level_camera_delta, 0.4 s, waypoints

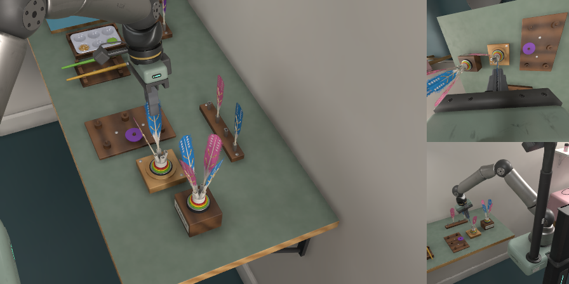R -80 873 832, 10 97 -22, -41 24 88, 1. Camera 1873, 4 76 65, 100 -5 0

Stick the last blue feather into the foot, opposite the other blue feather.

R500499501500500500534
